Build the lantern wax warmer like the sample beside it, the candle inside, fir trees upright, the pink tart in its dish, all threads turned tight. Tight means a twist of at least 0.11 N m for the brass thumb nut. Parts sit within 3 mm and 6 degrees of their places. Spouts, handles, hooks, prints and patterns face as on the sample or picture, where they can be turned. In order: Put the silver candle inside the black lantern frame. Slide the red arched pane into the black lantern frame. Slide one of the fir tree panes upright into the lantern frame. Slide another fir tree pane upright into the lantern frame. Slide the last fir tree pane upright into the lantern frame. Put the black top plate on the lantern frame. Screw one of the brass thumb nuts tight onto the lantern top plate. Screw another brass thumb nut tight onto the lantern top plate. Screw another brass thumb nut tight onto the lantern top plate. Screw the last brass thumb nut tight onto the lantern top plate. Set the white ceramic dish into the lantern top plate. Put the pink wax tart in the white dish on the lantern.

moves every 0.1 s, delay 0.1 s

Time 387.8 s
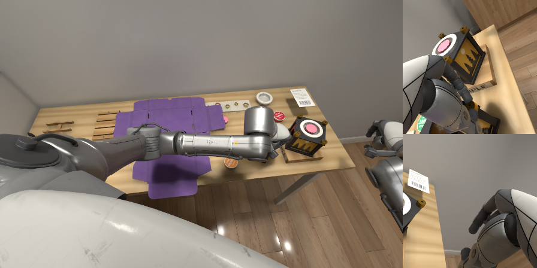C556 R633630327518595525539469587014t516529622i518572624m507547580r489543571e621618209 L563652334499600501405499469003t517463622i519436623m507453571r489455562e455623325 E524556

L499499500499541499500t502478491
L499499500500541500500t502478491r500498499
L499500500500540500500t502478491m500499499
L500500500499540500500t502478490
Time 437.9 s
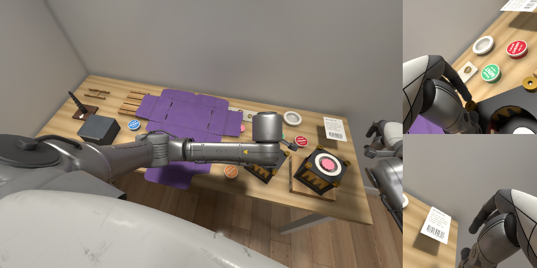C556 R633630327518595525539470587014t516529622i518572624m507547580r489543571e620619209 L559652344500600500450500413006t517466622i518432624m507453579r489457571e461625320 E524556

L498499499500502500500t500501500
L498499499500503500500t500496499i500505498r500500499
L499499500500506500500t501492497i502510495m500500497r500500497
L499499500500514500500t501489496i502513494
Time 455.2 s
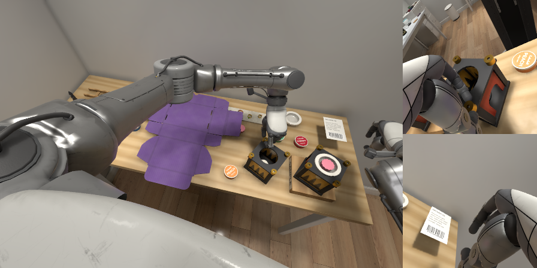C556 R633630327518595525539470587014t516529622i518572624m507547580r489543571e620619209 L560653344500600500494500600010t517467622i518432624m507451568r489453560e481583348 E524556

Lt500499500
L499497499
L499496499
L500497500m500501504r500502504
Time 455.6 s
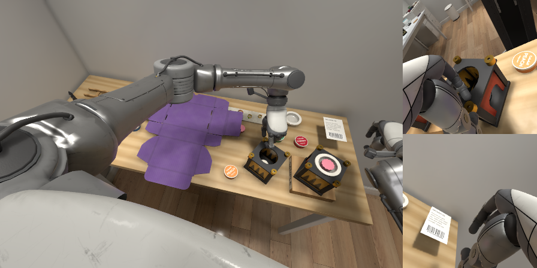C556 R633630327518595525539470587014t516529622i518572624m507547580r489543571e620619209 L560652344500600500494500600012t517468622i518429624m507451568r489453560e481583348 E524556

L500499500t500501500m500502507r500501505
Lm500501509r500501506
Lm500500507r500501506
Lm500500505r500501505
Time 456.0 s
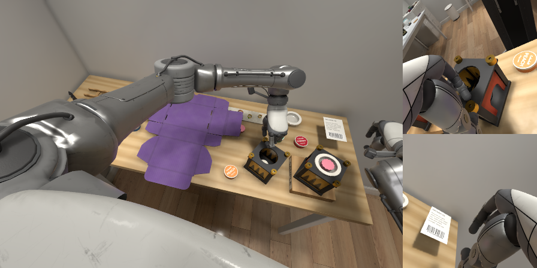C556 R633630327518595525539470587014t516529622i518572624m507547580r489543571e620619209 L560652345500600500494500600011t517469622i518429624m507453576r489454566e481583348 E524556

Lr500502504
Lm500500502
hold
Lr500500501e503505497
Le502516492
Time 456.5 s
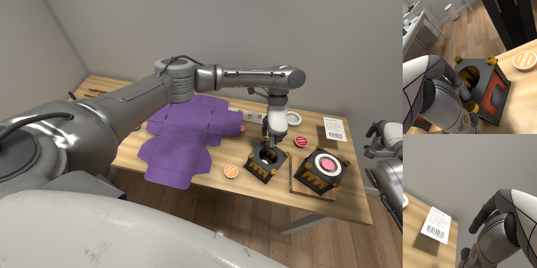C556 R633630327518595525539470587014t516529622i518572624m507547580r489543571e620619209 L560652345500600500494500600012t517469622i518429624m507453580r489457571e481583348 E524556

Le503525487
Le505527484
Le507525482
Le507520484
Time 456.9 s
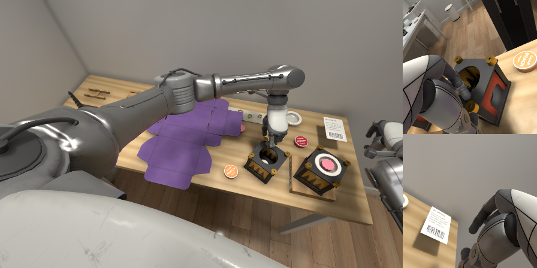C556 R633630327518595525539470587014t516529622i518572624m507547580r489543571e620619209 L560652345500600500494500600012t517469622i518429624m507453580r489456571e481592343 E524556

hold
hold
hold
Lt500497500i500503500
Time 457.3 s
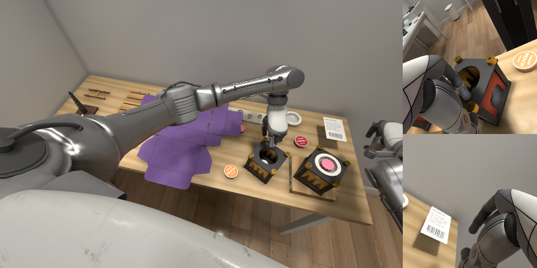C556 R633630327518595525539470587014t516529622i518572624m507547580r489543571e620619209 L560652345500600500494500600012t517469622i518429624m507453580r489456571e482597339 E524556

L499500499t501496500i501505500
Le501495502
Lt501496500i501505500
Lt500496500i500505500
L498499500t500501501i500501500
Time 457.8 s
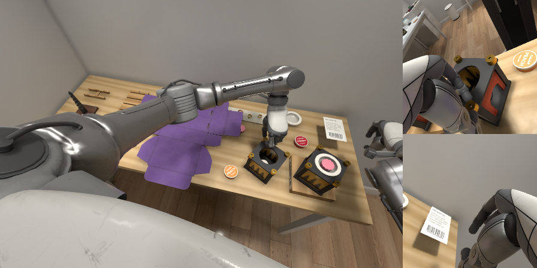C556 R633630327518595525539470587014t516529622i518572624m507547580r489543571e620619209 L560652344500600500494500600006t517465622i519433624m507453580r489456571e482596340 E524556

Lt500493498i501508496m500500499r500500498
Lt501484494i503516491m500500497r500500497
Lt502478490i504522487r500500497
Lt502479491m500500496r500500497
Lt502479491i504522488m500500497r500500497
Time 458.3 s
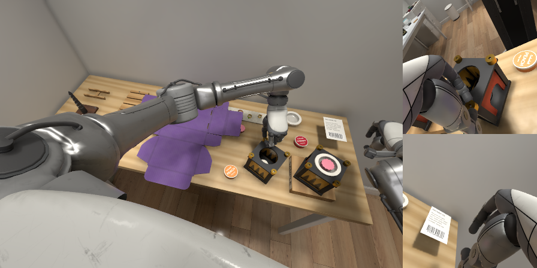C556 R633630327518595525539470587014t516529622i518572624m507547580r489543571e620619209 L560652345500600500494500600002t518463621i520435623m507453577r489456569e482596340 E524556

Lt502479491m500500497r500500497
Lt502479491m500500497r500500497
Lt502479491m500500497r500499497e501495502
L498499499t502479491m500500497r500499497
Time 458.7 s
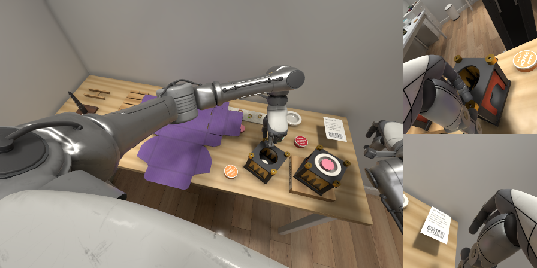C556 R633630327518595525539469587014t516529622i518572624m507547580r489543571e620619209 L560652345500600500494500600002t518463622i519435623m507453572r489456564e481596341 E524556

Lt502479491m500500497r500499497
L498500499t502479491m500500497
Lt502478491m500499498r500499498
Lt502479491m500499498
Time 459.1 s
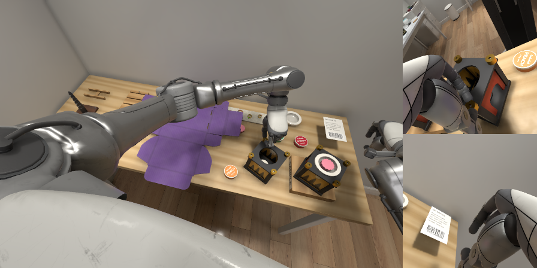C556 R633630327518595525539470587014t516529622i518572624m507547580r489543571e620619209 L560652345500600500494500600002t518463622i519435623m507453569r489455561e481595341 E524556

Lt502478491m500499499r500498499
Lt502478491m500499499
Lt502478491
Lt502478491
L498500499500501500500t502479491
L498501499500503500500t502479491e504493502
L498501499500507500500t502478491e508487504
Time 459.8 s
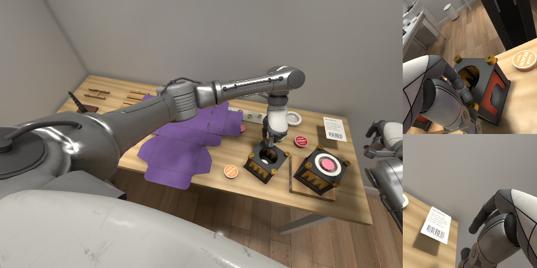C556 R633630327518595525539470587014t516529622i518572624m507547580r489543571e620619209 L560652345500600500495500600003t518463622i519435623m507451568r489453560e482595341 E524556

L498501499500512500500t502478491e513483504
L498501499500514500500t502478491e515483502
L498500499500512500500t502478491
L498500499499508500500t502478491e511491499
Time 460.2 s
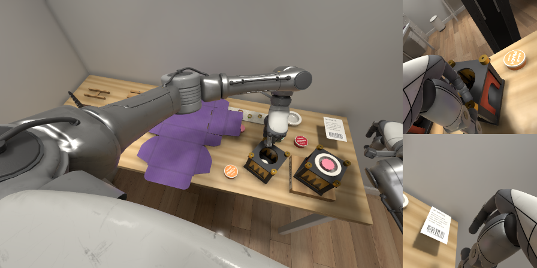C556 R633630327518595525539469587014t516529622i518572624m507547580r489543571e620619209 L560652345500600501511499599003t518463621i519435623m507451568r489453560e485589343 E524556

Lt502478491
Lt502478491
Lt502478491
Lt502478491
L498501499500502500500t502478491
L498501499500504500500t502478491e507495498
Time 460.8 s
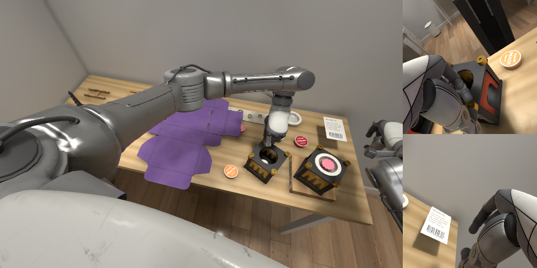C556 R633630327518595525539469587014t516529622i518572624m507547580r489543571e620619209 L560652345500600500516500599003t518463622i519435623m507451568r489453560e487586343 E524556

L498501499500507500500t502478491e511490499
L498501499500512500500t502478491
L498500499500514500500t502478491e517491495
L498500499500512500500t502478491
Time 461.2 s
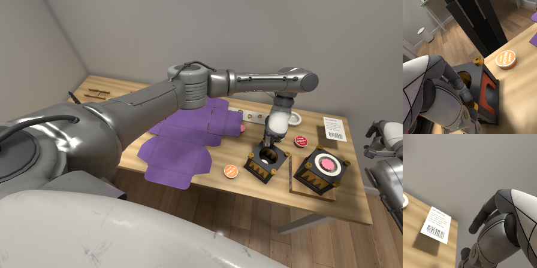C556 R633630327518595525539470587014t516529622i518572624m507547580r489543571e620619209 L560652345500600501526499597003t518463621i519435623m507451568r489453560e490584343 E524556

L498500499499508500500t502478491e512493497
L498500499499504500500t502478491
L498500500500502500500t502478491
Lt502478491
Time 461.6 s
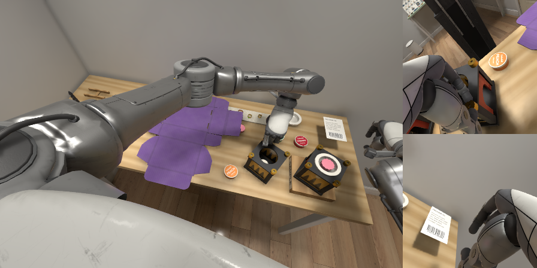C556 R633630327518595525539470587014t516529622i518572624m507547580r489543571e620619209 L560652345500600500537500593003t518463622i519435623m507451568r489453560e493580343 E524556

Lt502478491
L498499499500500500500t502478491
Lt502478491
Lt502478491
Lt502478491
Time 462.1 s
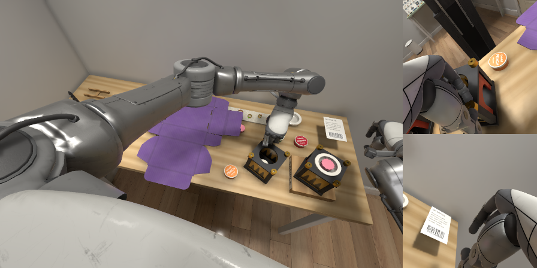C556 R633630327518595525539470587014t516529622i518572624m507547580r489543571e620619209 L560652344500600501537499593003t518463622i519435623m507451568r489453560e493580343 E524556

L498499499500500500500t502478491
Lt502478491
Lt502478490
Lt502478490
Lt501484494i503516492
L498500499t500495498i501505498
Lt500501500i500500501
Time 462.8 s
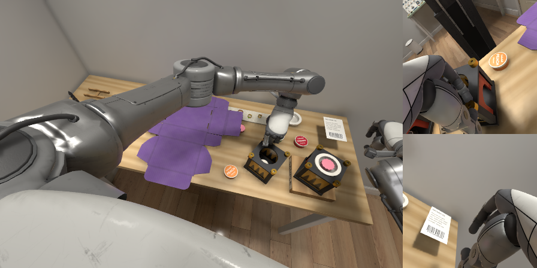C556 R633630327518595525539470587014t516529622i518572624m507547580r489543571e620619209 L560652344499600501536499593003t517463622i519435623m507451568r489453560e493580343 E524556

L498499500499497499500i500499500
L498498500500490499500t500501500
L498497500500480500500t500501500i500500499
L498496499500474500500t500503500i500498499
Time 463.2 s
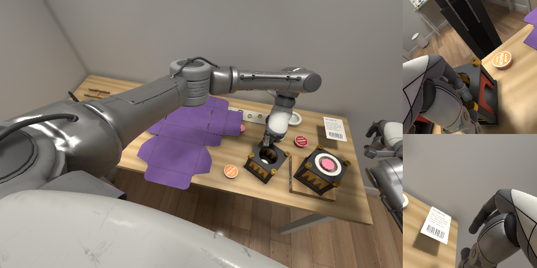C556 R633630327518595525539470587014t516529622i518572624m507547580r489543571e620619209 L560652345500600501526499597006t517465622i518433624m507451568r489453560e491581344 E524556

L498498499500476499500t499504500i499496499
L499500500499482499500i500496500
L499501500499490499500i500498500m500501505r500502504
Lm500501506r500501505
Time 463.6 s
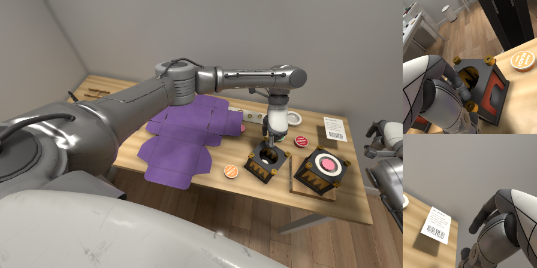C556 R633630327518595525539469587014t516529622i518572624m507547580r489543571e621619209 L560651345500600500494500600012t517468622i518429623m507451568r489453560e482584347 E524556

Lm500500506r500501506
Lm500500507r500501506
Lm500500506r500501505
Lm500501505r500502504
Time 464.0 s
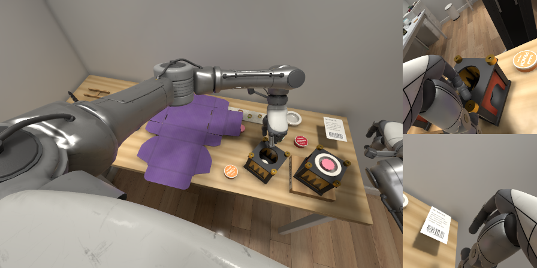C556 R633630327518595525539470587014t516529622i518572624m507547580r489543571e620618209 L560652345500600500493500600012t517469622i518429623m507452576r489455568e480585347 E524556

L498499499
L498499499
Lr500500501
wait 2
Lt500498500i500501500
Lt501496500i500504500
hold
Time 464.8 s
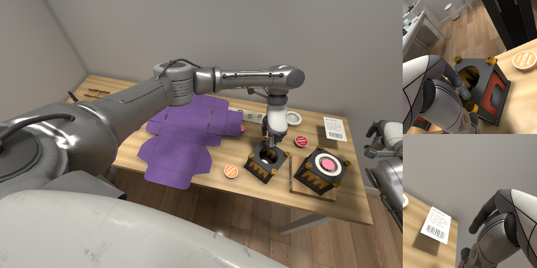C556 R633630327518595525539470587014t516529622i518572624m507547580r489543571e620619209 L560652345500600500494500600011t517468622i518429623m507453580r489456571e480585347 E524556

L498500499t501496500i500504500
Lt501496500i501504500
Lt500499500i500501500
Lt501492497i502508496m500500499r500500498
Lt502483493i503516491m500500496r500500497
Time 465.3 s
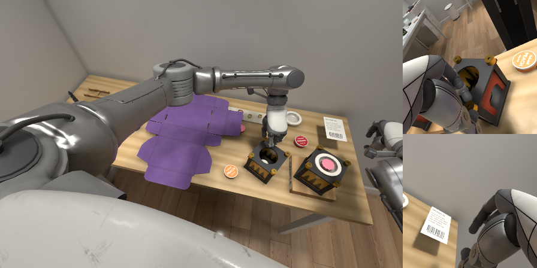C556 R633630327518595525539470587014t516529622i518572624m507547580r489543571e620618209 L560652345500600500494500600005t517464622i519433623m507453580r489456571e480585347 E524556

Lt502478490i504521488r500500497
Lt502479492i503520490m500500497r500500497
Lt502479492m500500497r500500497
Lt502479492i503520489m500500497r500500497
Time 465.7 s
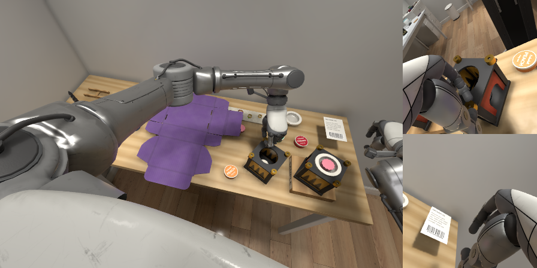C556 R633630327518595525539470587014t516529622i518572624m507547580r489543571e620619209 L560652345500600500493500600002t518463621i522435623m507453576r489456568e480585347 E524556

Lt502479492m500500497r500500497
Lt502479491m500500497r500499497
L501500500t502478491m500500497r500499497
Lt502478491m500500497r500499497
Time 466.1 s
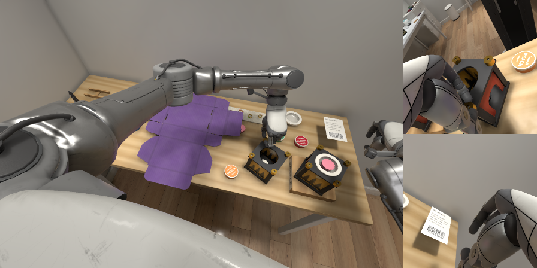C556 R633630327518595525539469587014t516529622i518572624m507547580r489543571e621619209 L560652345500600500494500600003t517463622i518435623m507453572r489456564e480585347 E524556

Lt502479491m500499497
Lt502479491r500499498
Lt502479491
Lt502479491m500499499r499498499
Lt502479491
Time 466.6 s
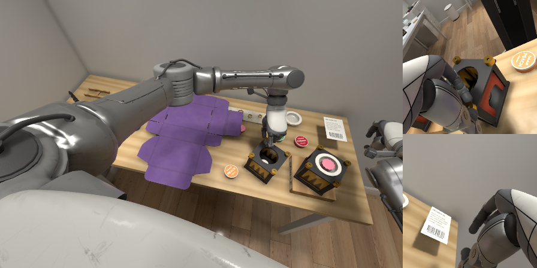C556 R633630327518595525539469587014t516529622i518572624m507547580r489543571e621619209 L560652345500600500494500600003t517463622i518435623m507451568r489454560e481585347 E524556

Lt502479491
L501501500500502500500t502479491
L501501500500505500500t502479491
L501501499501510500500t502479491
L500501499501513500500t502479491e518493496
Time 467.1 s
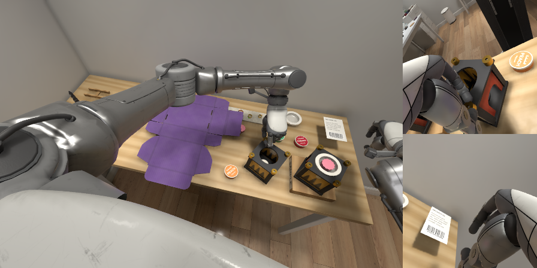C556 R633630327518595525539469587014t516529622i518572624m507547580r489543571e621619209 L560652345500600500500500600004t518463621i518435623m507451568r488453560e482585347 E524556

L500501499500512500500t502479491
L500500499500509500500t502479491
L499500499500505500500t502479491
Lt502479491
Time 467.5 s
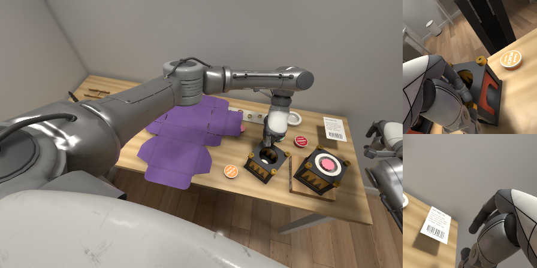C556 R633630327518595525539470587014t516529622i518572624m507547580r489543571e620619209 L560652345500600500515500599003t518463621i519435623m507451568r488453560e487582345 E524556

Lt502479491
Lt502479491
Lt502485495i503514493
Lt501496499i501505499
L499500499500501500500t500501500i500499500
hold
Lt500501500
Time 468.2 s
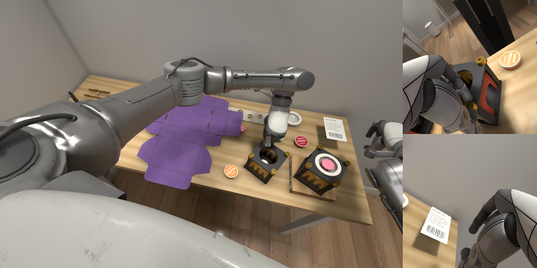C556 R633630327518595525539469587014t516529622i518572624m507547580r489543571e620619209 L560652345500600500516500599005t517464621i519433623m507451568r488453560e487582345 E524556

Lt500501500i500499500
Lt499503500i499497500
Lt499504500i499496500
Lm500500501
Lt500503500m500501506r500502505
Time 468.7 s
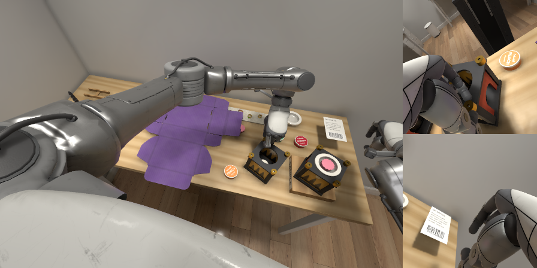C556 R633630327518595525539470587014t516529622i518572624m507547580r489543571e620619209 L560652345500600500516500599010t517467621i518430623m507451568r488453560e487582345 E524556

Lm500502507r501502506
Lm500501505
Lm500500503r500501503
Lm500500504r500501503
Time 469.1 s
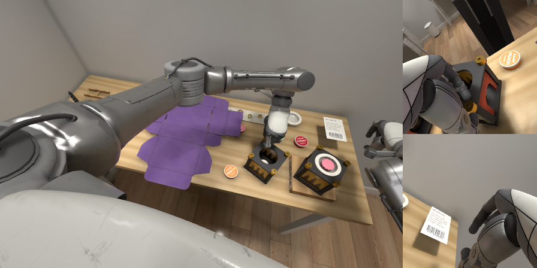C556 R633630327518595525539470587014t516529622i518572624m507547580r489543571e620619209 L560652345500600500516500599012t516470621i518429623m507453574r489455566e487582345 E524556

Lr500501504
Lt500500501m500500504
Lt500499501i500501501m500500503r500500503
L499498499t501496501i501504501
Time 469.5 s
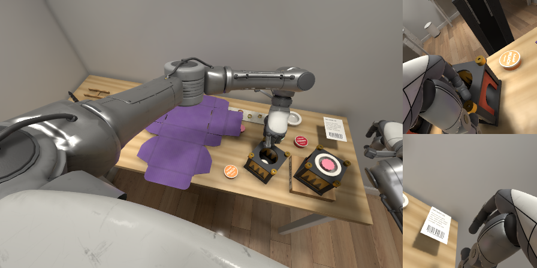C556 R633630327518595525539470587014t516529622i518572624m507547580r489543571e620619209 L560652345500600500516500599013t516470622i518429623m507453578r489456570e487582345 E524556

Lt501495500
Lt501495500i501505500
Lt501495500i500506500
Lt501495500i500506500
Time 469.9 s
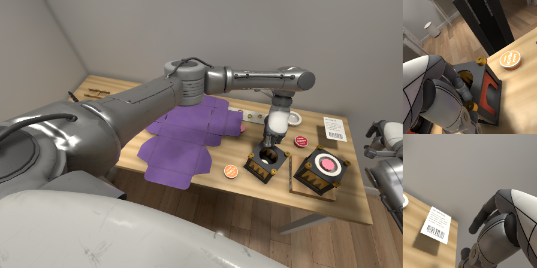C556 R633630327518595525539470587014t516529622i518572624m507547580r489543571e620619209 L560652344500600500516500599006t517465622i519432624m507453580r489456571e487582345 E524556

Lt500498499i500502498
L496499500t500495498i501505497m500500498r500500498
L493499501t501492497i502508496m500500496r500500497
L492499501t500492497r500500497
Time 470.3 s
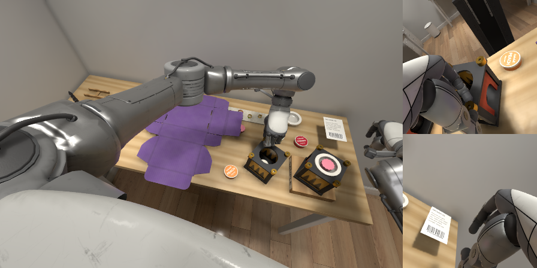C556 R633630327518595525539470587014t516529622i518572624m507547580r489543571e620619209 L560652345500600500516500599005t517464623i518434624m507453580r489456571e487582345 E524556

L492499501t500492497m500500497r500500497
L494499500t500494498m500500497r500500497
Lt499498500i499501500m500500497r500500497
Li499499501m500500497r500500497
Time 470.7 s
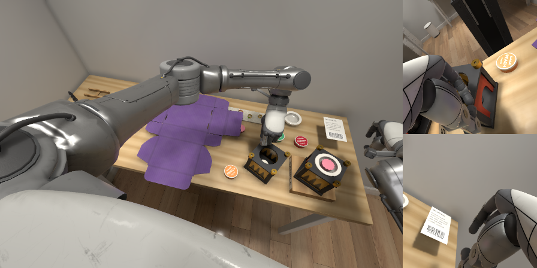C556 R633630327518595525539469587014t516529622i518572624m507547580r489543571e621619209 L557652345500600500516500599000t519457620i520441621m507453575r489456567e485583346 E524556

Lm500500497r500499498
L499499499i500500501
Lt500499500i500501500m500500499
Lt500501500i500499500m500500501
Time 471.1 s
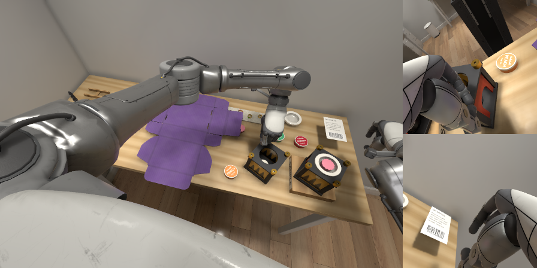C556 R633630327518595525539470587014t516529622i518572624m507547580r489543571e620619209 L557652345500600500516500599000t518458621i519441622m507453571r489455564e484583346 E524556

Lt499506501i499494501m500500505r500501503
Lt498511501i498489501r500501506
Lt498512501i498489501r500501506
Lm499500502r500500505
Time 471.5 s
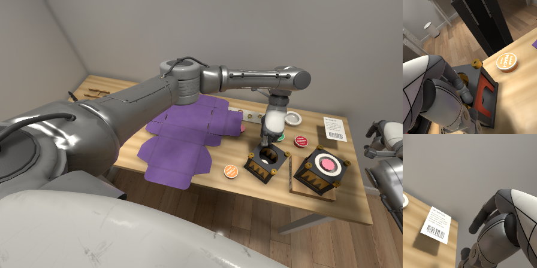C556 R633630327518595525539470587014t516529622i518572624m507547580r489543571e620619209 L557652345500600500516500599005t517465622i518433623m507453576r489456568e485583346 E524556

Lm499500504
Li500499500r500500501
hold
hold
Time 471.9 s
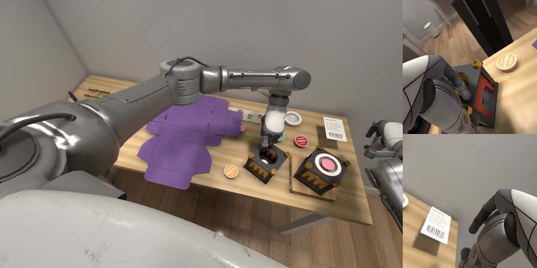C556 R633630327518595525539470587014t516529622i518572624m507547580r489543571e620619209 L557652345500600500516500599014t516470622i518428624m506453579r489456571e485583346 E524556

L502497499500497500500
L505496498500491499500
L505496498501478499500
L502497499500464500500
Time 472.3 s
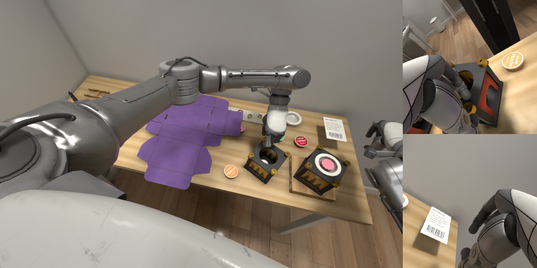C556 R633630327518595525539470587014t516529622i518572624m507547580r489543571e620619209 L559651345500600501499499600014t516471622i518428624m506453580r489456571e481584347 E524556

L500498499500454499500e456511510
L498499500500449499500
L498499500500447499500
L498500499500447498500
